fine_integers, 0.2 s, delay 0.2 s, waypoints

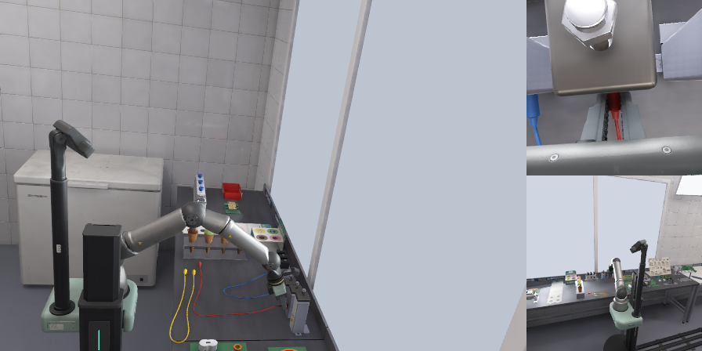R -46 -711 54, 0 -37 -93, -100 0 0, 12. Base. Camera -1538 -220 1188, 92 -20 -35, -16 -98 13
-4556,-71143,5377,20075,-20188,3934,1239,0,0,0

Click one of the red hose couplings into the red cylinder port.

-4558,-71141,5378,20070,-20187,3932,3239,-60,2,-1
